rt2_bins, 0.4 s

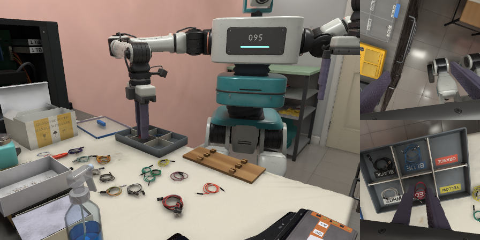R 405 -343 43, 1 0 -100, 72 70 0, 24. L 314 265 182, 0 0 -100, 0 -100 0, 128. Camera 1098 -43 331, -92 -23 -31, -24 97 0

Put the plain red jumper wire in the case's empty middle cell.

0 128 128 110 128 128 128 208 128 128 128 128 128 128 0
